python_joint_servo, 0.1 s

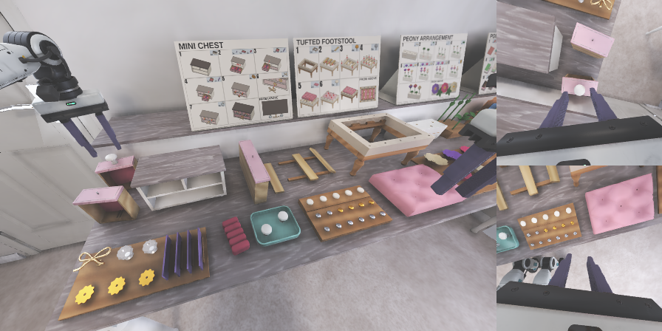R joints 117 79 -96 103 -80 109 -146, 386 -440 213, 1 0 -100, -15 -99 0, 38. L joints 103 44 -97 47 -85 98 -141, 578 453 177, 1 1 -100, -60 80 0, 54. Torso joints 293. Base. Head 0 42. Camera 154 0 489, 74 0 -67, 0 -100 0
right.servo_j([2.047, 1.384, -1.679, 1.798, -1.403, 1.896, -2.556])
right.gripper.move(0.038)
left.servo_j([1.806, 0.776, -1.689, 0.823, -1.487, 1.713, -2.453])
left.gripper.move(0.054)
torso.move(0.293)
base.move(0.000, 0.000, 0.000)
head.move(0.002, 0.734)

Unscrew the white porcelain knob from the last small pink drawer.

left.servo_j([1.763, 0.801, -1.686, 0.864, -1.489, 1.669, -2.435])
